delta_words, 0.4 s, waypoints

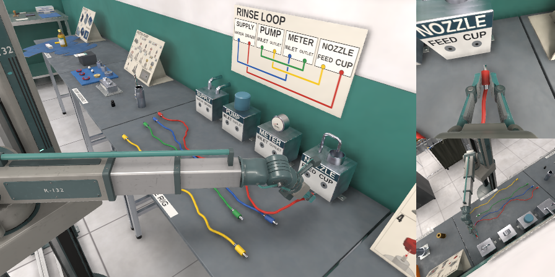R 324 652 627, 61 73 31, 46 0 -89, 16. Base. Camera 726, 0 56 83, 100 0 0

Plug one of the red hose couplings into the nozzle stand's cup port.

R right 32 down 7 away 27 ccw 9 close 16 B500500500
